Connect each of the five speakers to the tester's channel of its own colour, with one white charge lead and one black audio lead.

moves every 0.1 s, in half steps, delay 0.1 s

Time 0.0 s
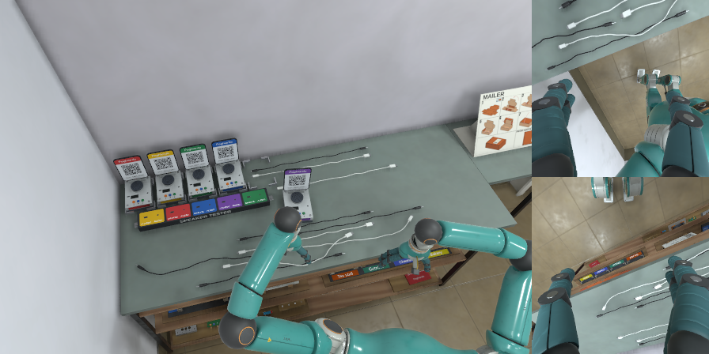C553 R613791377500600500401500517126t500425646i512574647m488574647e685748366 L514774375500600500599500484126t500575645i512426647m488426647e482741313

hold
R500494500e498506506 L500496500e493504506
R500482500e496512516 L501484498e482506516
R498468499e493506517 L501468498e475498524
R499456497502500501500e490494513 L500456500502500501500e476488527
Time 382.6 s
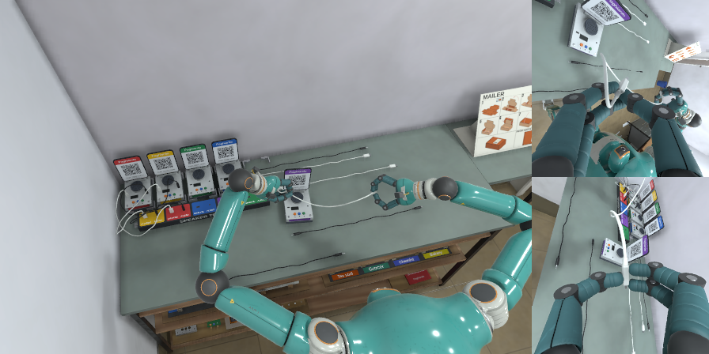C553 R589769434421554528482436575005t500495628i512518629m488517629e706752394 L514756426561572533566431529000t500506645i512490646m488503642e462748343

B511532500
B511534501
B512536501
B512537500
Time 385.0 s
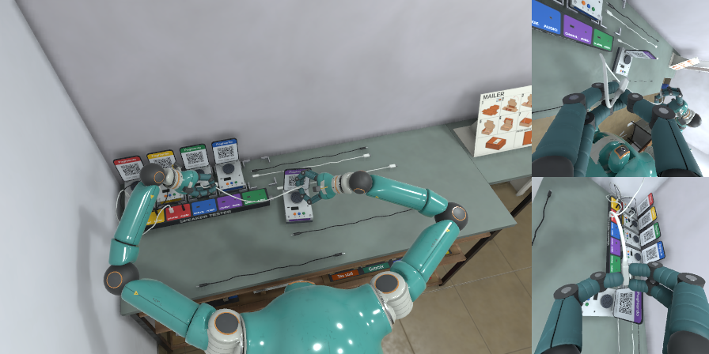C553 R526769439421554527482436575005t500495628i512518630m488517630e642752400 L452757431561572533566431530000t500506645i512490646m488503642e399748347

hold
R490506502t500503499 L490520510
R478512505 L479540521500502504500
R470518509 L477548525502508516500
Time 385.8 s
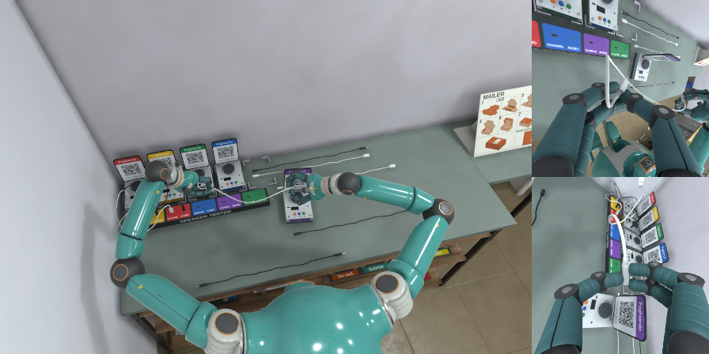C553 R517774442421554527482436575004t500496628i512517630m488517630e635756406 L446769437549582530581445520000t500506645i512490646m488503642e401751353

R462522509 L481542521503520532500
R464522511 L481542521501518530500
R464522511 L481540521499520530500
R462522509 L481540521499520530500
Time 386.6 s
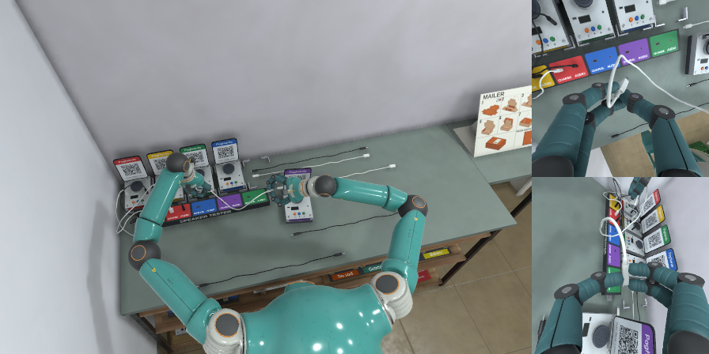C553 R500784446421555527482436575004t500496628i512517630m488517630e620765415 L437788447514597518599487490000t500506645i512490646m488503642e410751366

R462522509 L481542521493522530500
R462522509 L483544522491522528500
R464522511 L483544522491522526500
R464522511 L483544522489522526500
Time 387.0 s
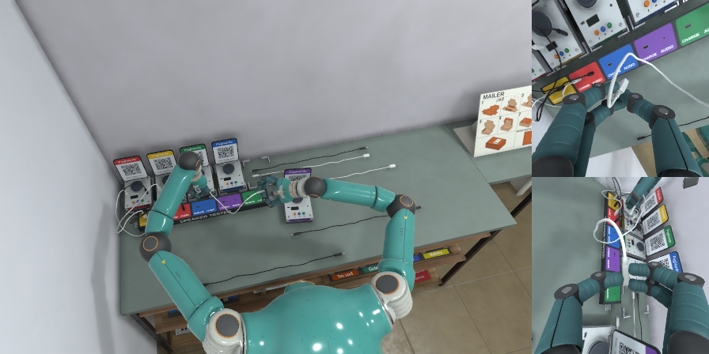C553 R492789448421555527482436575004t500496628i512517630m488517630e611768418 L432798451496599511596507474000t500506645i512490646m488503642e417753373

R462522509 L483544520487522528500
R462520509 L485544520487522528500
R462520509 L485546520485522526500
R462522509 L485546518483522526500
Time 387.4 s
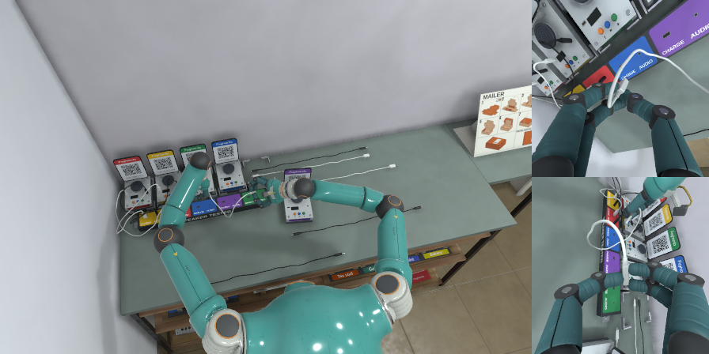C553 R484794451421555527482436575004t500496628i512517630m488517630e603772420 L428808456477597504587522456000t500506645i512490646m488503642e425755380

R464522511 L488546516485522524500
R472518509 L490544514490514516500
R480512505 L492540510494506508500
R490506502 L496524504
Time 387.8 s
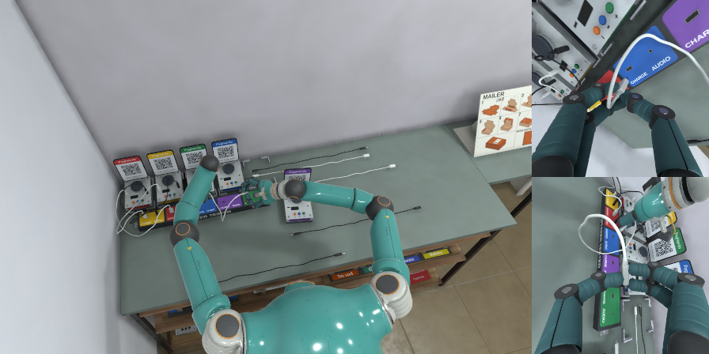C553 R477798453421555527482436575004t500496628i512517630m488517630e596774421 L425818459464593498577529443000t500506645i512490646m488503642e435759386

hold
L500500500
hold
L500502500
R500500500 L500512500500502500500
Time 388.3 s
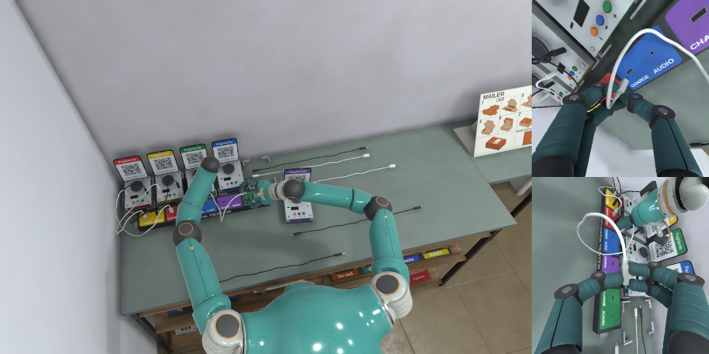C553 R476799453421555527482436575004t500496628i512517630m488517630e594775421 L425820459463593498577529443000t500506645i512490646m488503642e437761387

L502522502500502502500
L502524502
L500520500
L500514500
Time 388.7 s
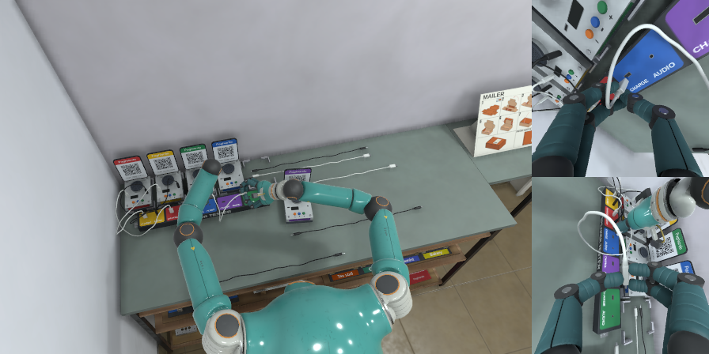C553 R476799453421555527482436575004t500496628i512517630m488517630e594775421 L425824460462593498576529442000t500506645i512490646m488503642e437763387

L500508500
L500504500
hold
hold
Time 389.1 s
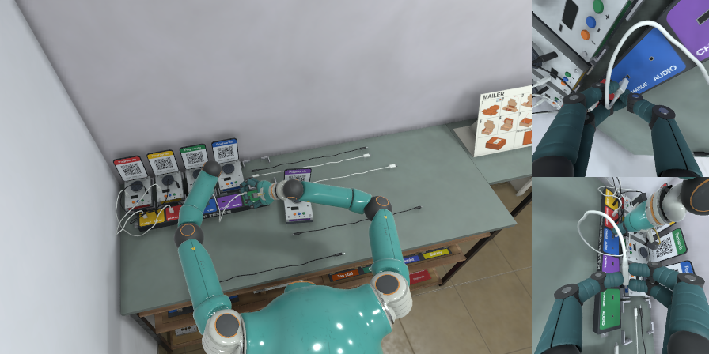C553 R476799453421555527482436575004t500496628i512517630m488517630e594775421 L425826460462593498576530442000t500506645i512490646m488503642e438764387

hold
L500504498
L498510496
L496510496
L498508498
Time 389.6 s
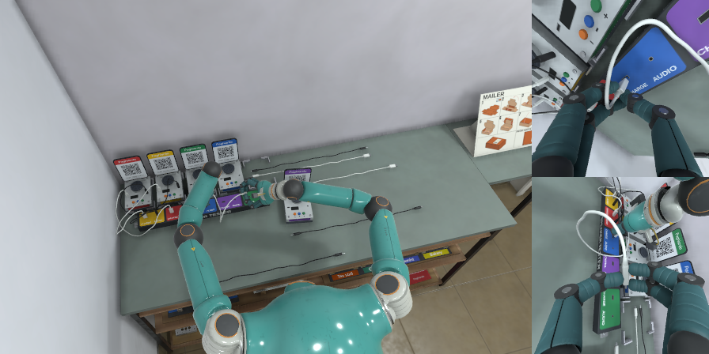C553 R476799453421555527482436575004t500496628i512517630m488517630e594775421 L425827459462593498576530442000t500506645i512490646m488503642e437765387

L500508500
L500512500
hold
hold
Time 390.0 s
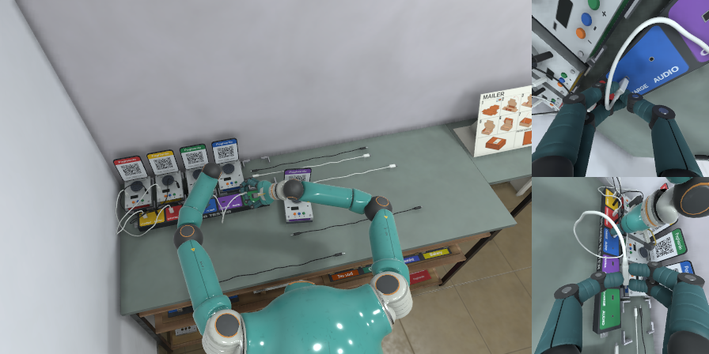C553 R476799453421555527482436575004t500496628i512517630m488517630e594775421 L424828459462593498576530442000t500506645i512490646m488503642e437765387

hold
L500510500
L500514500
L500516498
L500518498
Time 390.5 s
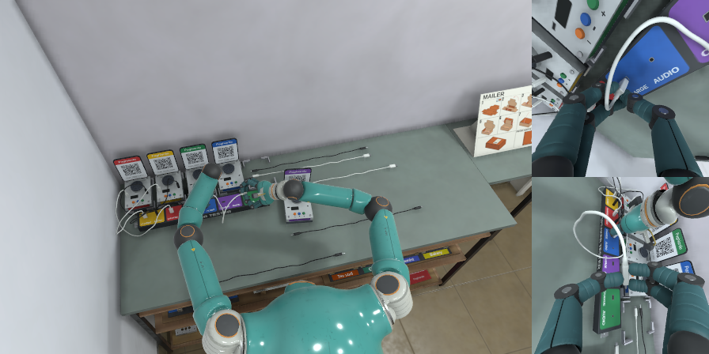C553 R476799453421555527482436575004t500496628i512517630m488517630e594775421 L424829459462593498576530442000t500506645i512490646m488503642e437766387

L500520498
L500520500
L500518500
hold
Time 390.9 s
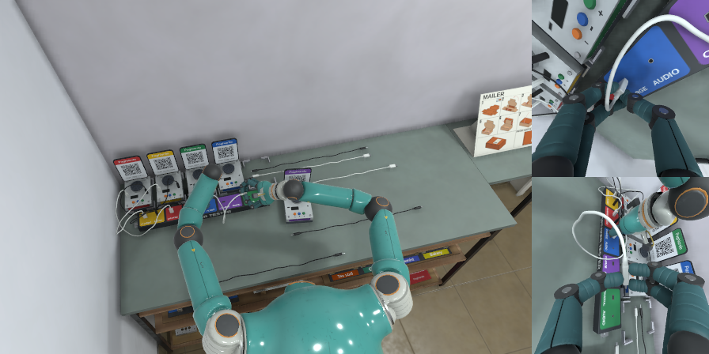C553 R476799453421555527482436575004t500496628i512517630m488517630e594775421 L424830459462593499576530443000t500506645i512490646m488503642e437766387

hold
L500510498
L500504498
L500500500
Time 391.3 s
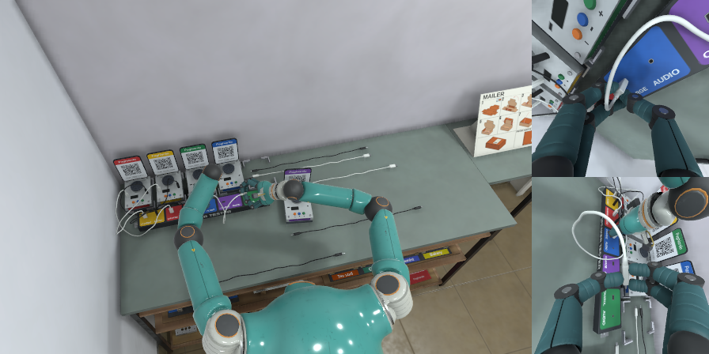C553 R476799453421555527482436575004t500496628i512517630m488517630e594775421 L424830459462593498576530442000t500506645i512490646m488503642e437766387

L500494500
hold
hold
L502500500
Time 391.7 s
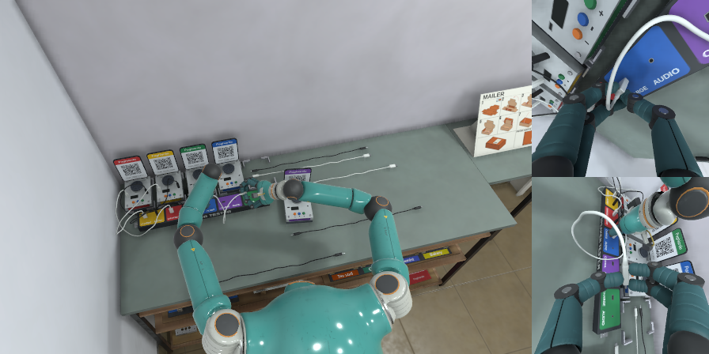C553 R476799453421555527482436575004t500496628i512517630m488517630e594775421 L424829459463593498576529442000t500507645i512491646m488503642e437766387

L502506500t500482490i500523487m500510494
Lt500494497i500508496m500503498
Lt500501500i500499500m500499500
Lt500502500i500498500m500498500
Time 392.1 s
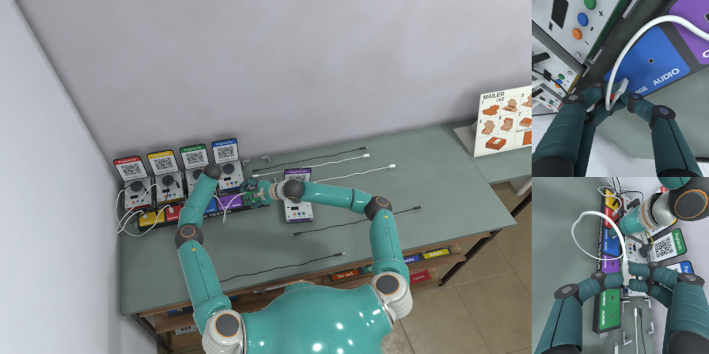C553 R476799453421554527482436575004t500496628i512517630m488517630e594775421 L424830459462593498576530442000t500507645i512490646m488502643e437766387

Lt500503500i500498500m500497500
Lt500504500i500497500m500497500
Lt500512500i500488500m500484502
Li500487500m500483503
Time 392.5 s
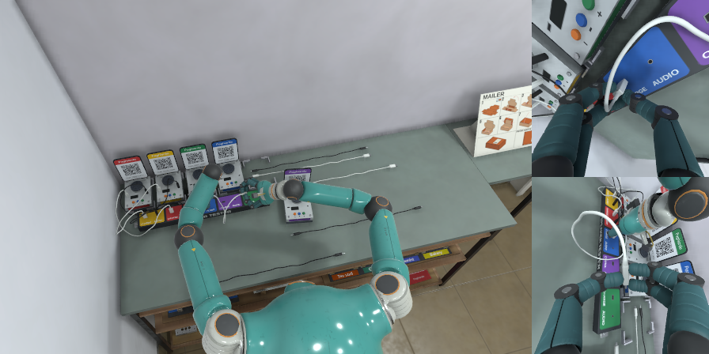C553 R476799453421555527482436575004t500496628i512517630m488517630e594775421 L425830459462593498576530442001t500511645i512486646m488499643e437766387

Li500492500m500481503
Li500500501m500489502
Lm500495501
Li500503500
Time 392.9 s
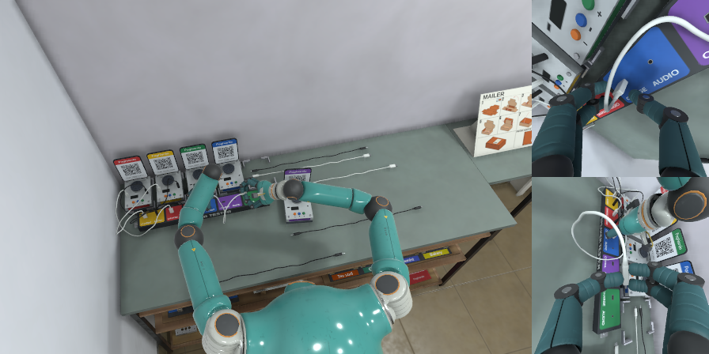C553 R476799453421555527482436575004t500496628i512517630m488517630e594775421 L425830459462593498576530442024t500520645i512477647m488480646e437766387

hold
hold
R494498498 L498486498
R486496498 L498470496
R478494495 L494458492
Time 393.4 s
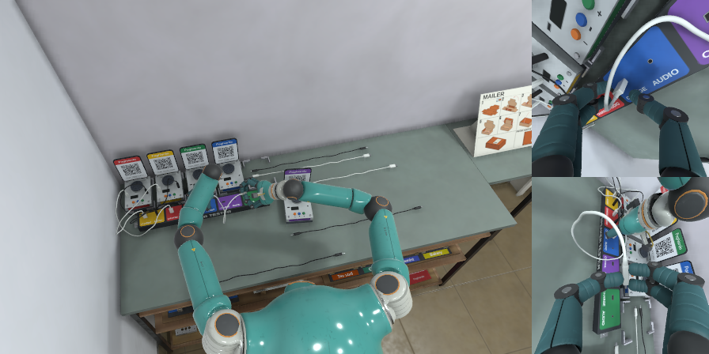C553 R475799453421555527482436575004t500496628i512517630m488517630e594775421 L425829459462593498576530442023t500521645i512480646m488480646e437766387

R474492493 L488454484
R474490493 L483454475
R474492493 L481456471t500498500i500503500m500503500
R474492493 L481450471500498498500t500494498i500505499m500505499
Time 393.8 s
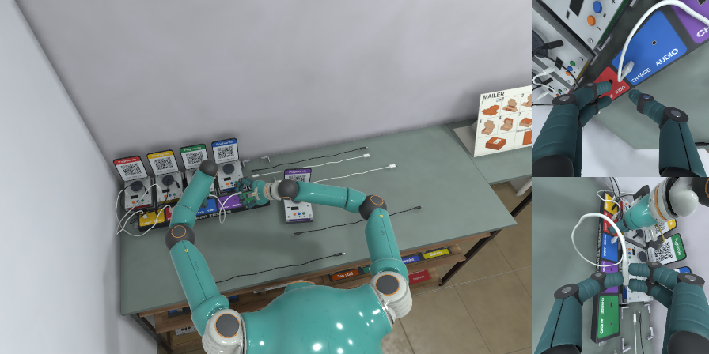C553 R469797451421555527482436575004t500496628i512517630m488517630e588774421 L422818455462593498576530442023t500521645i512480646m488480646e428759382

R474490493 L485444478502496496500t500498500i500503500m500502500
R474490493502500500500 L488450486506490488500t500492497i500506498m500506498
R474492493 L494460492513482480500t500484494i500513496m500512496
R472492495 L494466494517478476500t500498500i500503500m500502500
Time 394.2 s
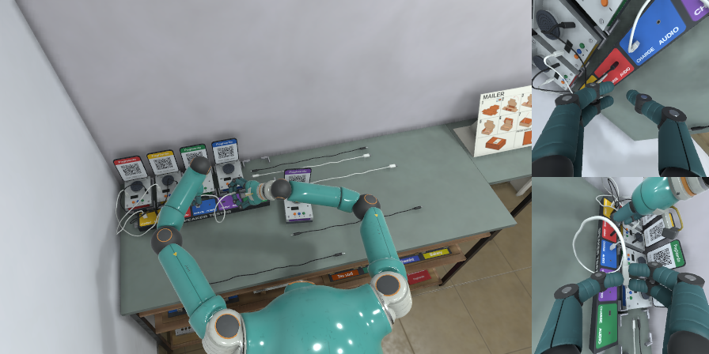C553 R464795450421554527482436574004t500496628i512517630m488517630e583773421 L419808451466594499579528446016t500517644i512484646m488483646e423754378

R472492495 L494468496517478474500t500506503i500496502m500496502
R474492493 L494468494515478474500
R476492493 L494468494513478474500
R474490493 L494468492511478474500
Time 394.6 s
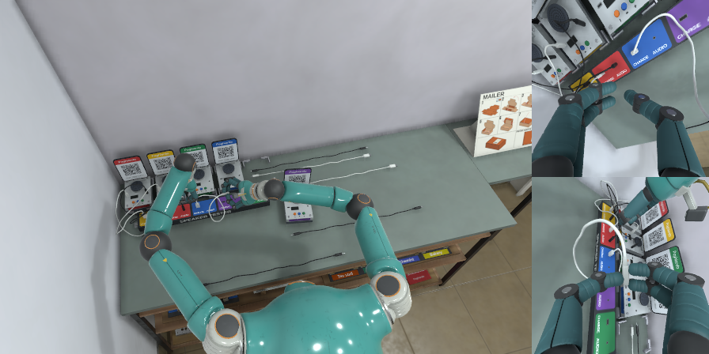C553 R458793449421555527482436574004t500496628i512517630m488517630e578772421 L418800449484598507591518463013t500515645i512485646m488485646e416752372

R474490493 L494468492511478472500
R474492493 L494470492509478472500
R474492495 L492470490509478472500
R474492493 L492468490507478472500
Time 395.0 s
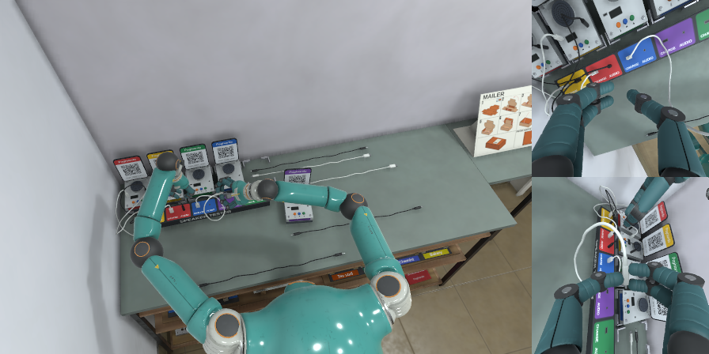C553 R453791447421555527482436574004t500496628i512517630m488517630e572770421 L418793448502599514598500480017t500518645i512483647m488483647e411750367

R474492493 L492468488505478472500
R474492493 L494470488505478472500
R474490493 L494470488505478470500
R474490493 L492472488503480470500
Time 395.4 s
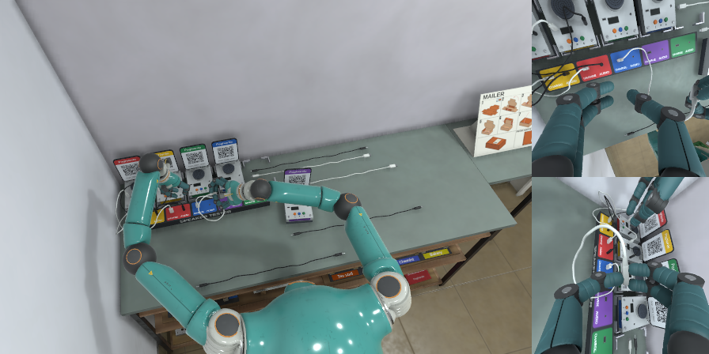C553 R446789446421554527482436574004t500496628i512517630m488517630e565768419 L417785445523595521597477498017t500518645i512483647m488483647e406750361

R474492493 L492472486501480470500
R472492493 L494472484501480470500
R474492493 L494472484499480470500
R474492493 L497472482499482468500
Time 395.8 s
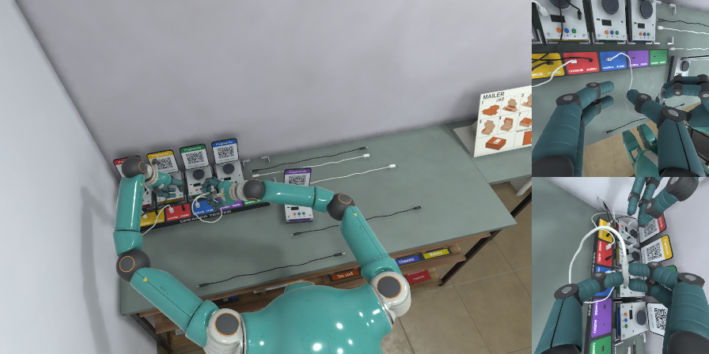C553 R441787445421554527482436574004t500496628i512517630m488517630e560767418 L416779442538589526590458511017t500518645i512483647m488483647e404750357

R474490495 L499474480497482468500
R474490493 L503478478495482468500
R474492493 L507482476495484470500
R478492495 L515494476497488478500
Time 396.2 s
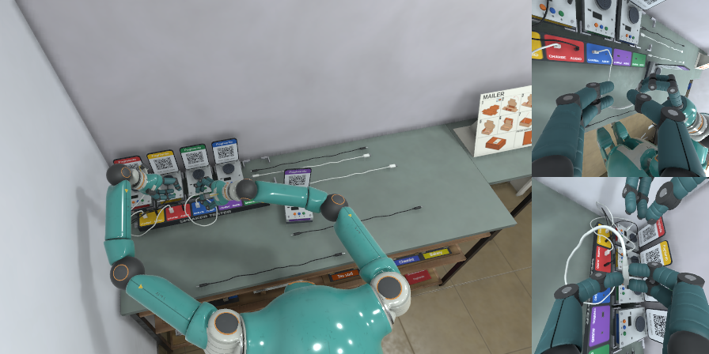C553 R435785443421555527482436574004t500496628i512517630m488517630e554765416 L416773438554578531575438524017t500518645i512483647m488483647e400752352

R486494496 L517504480498494486500
R494498498 L512504488
hold
L502500500500500500500
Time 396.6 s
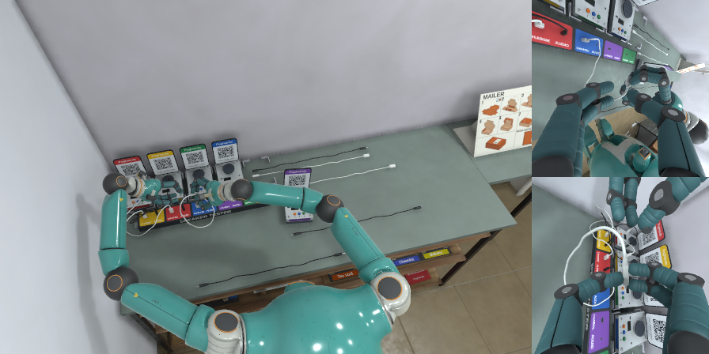C553 R432784442421554527482436574004t500496628i512517630m488517630e551764414 L419772434561572533566431529017t500518645i512483647m488483647e397754346

hold
hold
L513506520508508512500
L527510539517516523500
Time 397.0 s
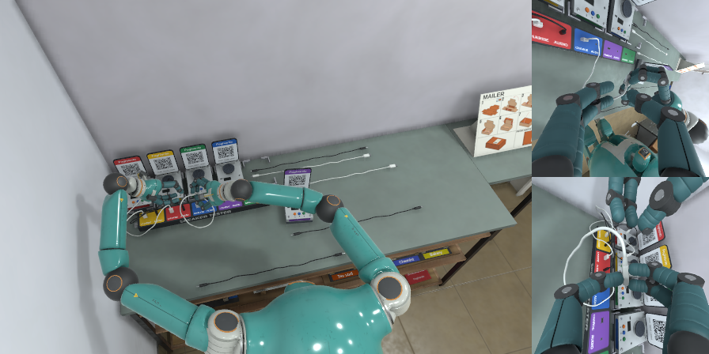C553 R432784442421554527482436574004t500496628i512517630m488517630e551764414 L419773435561572533567431528017t500518645i512483647m488483647e397754345

L529510531521518525500
L520510511519518525500
L516510492512510514500
L517512482
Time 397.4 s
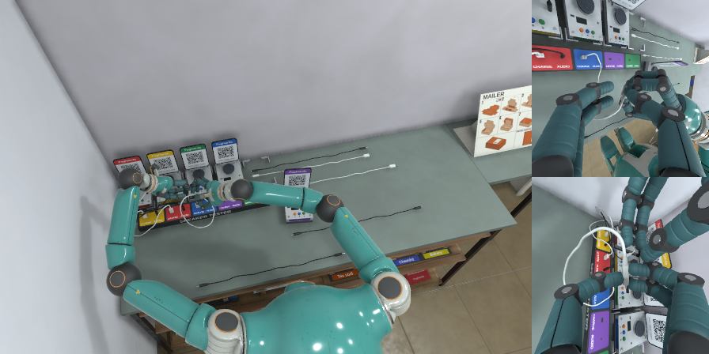C553 R432784442421554527482436574004t500496628i512517630m488517630e551764414 L424775440552578536581442509017t500517645i512483647m488483647e399754348

L519514483500500500500
L518512489t500501500
L516510496
L514512504
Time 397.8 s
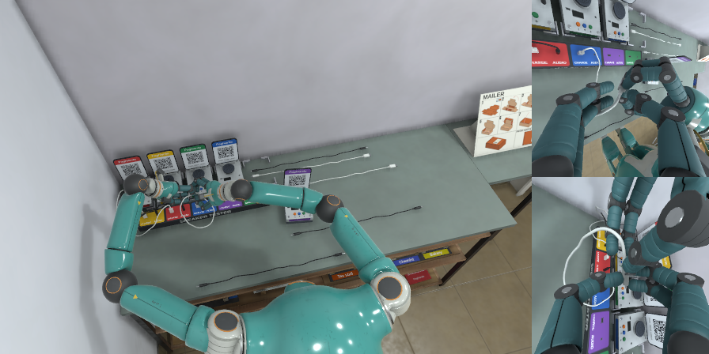C553 R432784442421554527482436574004t500496628i512517630m488517630e551764414 L428778437551578537581442509017t500518645i512483647m488483647e397755344

L512512508
L508508508
hold
hold
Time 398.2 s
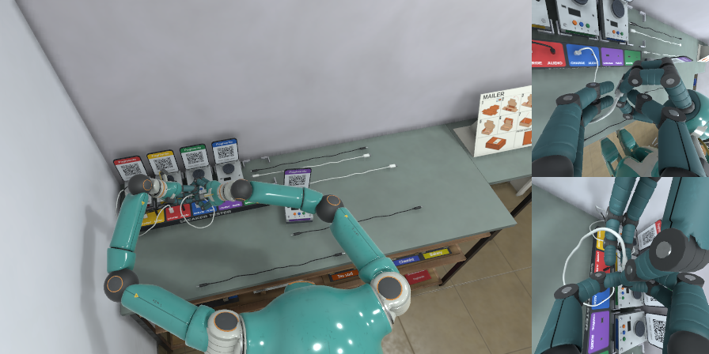C553 R432784442421554527482436574004t500496628i512517630m488517630e551764414 L431780438551578537581442509018t500518645i512483647m488483647e397756345

L500500500t500496500i500504500m500504500
Lt500495500i500505500m500505500
Li500505500
Lt500495500i500505500m500505500
Ri500497498m500498500 Lt500495500i500501500m500505500
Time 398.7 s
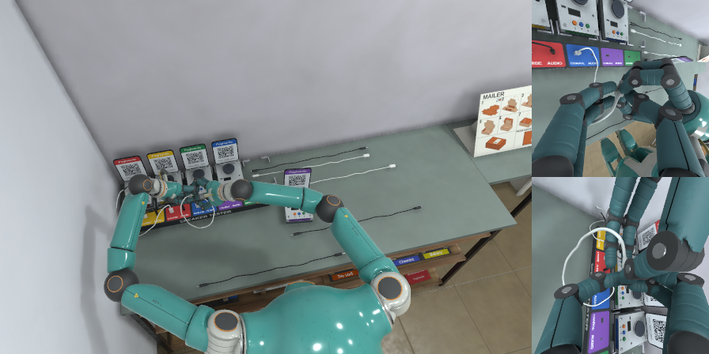C553 R432784442421554527482436574004t500496628i512517630m488517630e551764414 L431780438551578537581442509010t500514645i512487647m488487647e397756345

Lt500501500m500505500
Lt500501500m500505500
Lm500505500
Lm500505500
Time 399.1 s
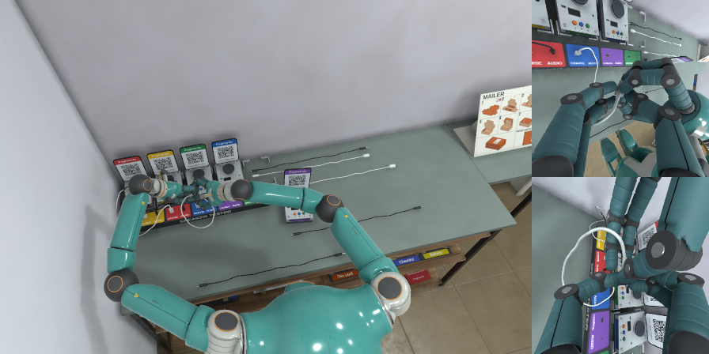C553 R432784442421554527482436574004t500496628i512517630m488517630e551764414 L431780438551578537581442509007t500514646i512487647m488493647e397756345

Lm500505500
Lt500498499i500502499m500501499
Lt500487495i500511496m500509495
Lt500476488i500519492m500518490
Lt500470482i500525488m500524486
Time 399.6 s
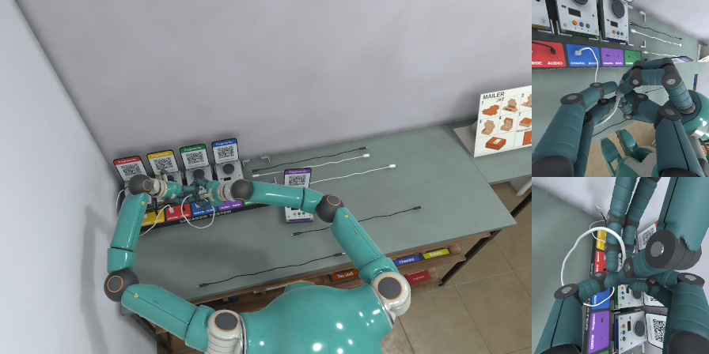C553 R432784442421554527482436574004t500496628i512517630m488517631e551764414 L430780438551578537581442509004t500513645i512488647m488495647e397756345

hold
Rm500497499 Li500525487m500516490
Lt500479488i500521490m500510495
Lt500484492i500517493m500505497
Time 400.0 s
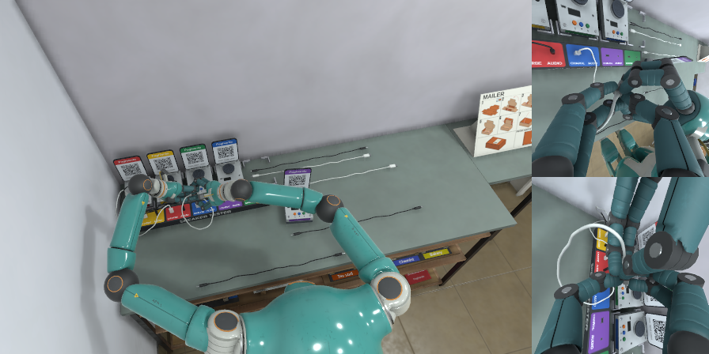C553 R432784442421554527482436574004t500496628i512517629m488517630e551764414 L431780438551578537581442509000t500508644i512488647m488505642e397756345

Lt500489495i500513495m500502499
hold
hold
Lt500487494i500514494m500505498
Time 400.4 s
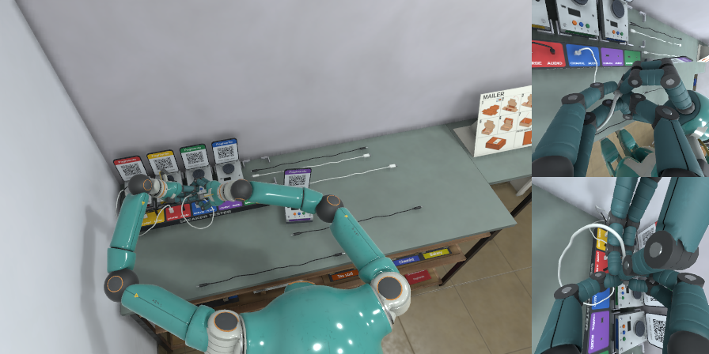C553 R432784442421554528482436574004t500496628i512517629m488517630e551764414 L431780438551578537581442509000t500509644i512488647m488503643e397756345

Lt500483492i500517493m500507497
Ri500498499m500498499 Lt500481490i500519492m500509495
Rt500501500i500499500m500499500 Lt500480489i500519491
Rt500499500i500501500m500501500 Lt500483491i500518492m500508496
